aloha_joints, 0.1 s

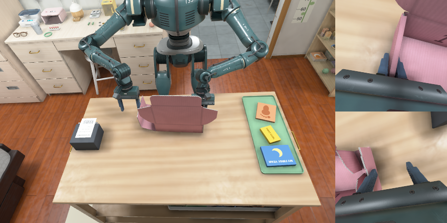R joints 61 51 -69 103 62 -84 52, 492 -246 91, 21 -1 -98, -4 -100 0, 75. L joints 54 34 -80 103 29 -73 70, 510 113 26, 53 -2 -84, -5 -100 -1, 14. Torso joints 432. Base. Camera 1147 34 867, -63 -9 -77, -4 100 -9
[0.944, 0.593, -1.399, 1.792, 0.499, -1.282, 1.220, 0.13, 1.057, 0.885, -1.199, 1.802, 1.089, -1.471, 0.899, 0.68, 0.432, 0.000, 0.000, 0.000]

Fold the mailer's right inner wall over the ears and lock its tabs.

[0.932, 0.589, -1.409, 1.776, 0.469, -1.266, 1.232, 0.13, 1.086, 0.781, -1.204, 1.793, 1.068, -1.537, 0.974, 0.68, 0.431, 0.000, 0.000, 0.000]
